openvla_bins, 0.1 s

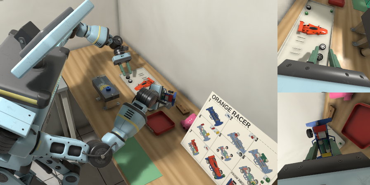R 111 17 1388, 38 -2 93, -21 97 11, 39. L -71 -121 1745, 36 93 -9, -88 30 -36, 32. Base. Camera 1039, -2 -78 -62

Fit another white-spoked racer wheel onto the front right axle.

128 128 128 128 128 128 68 132 135 127 128 128 128 75 128 128 128
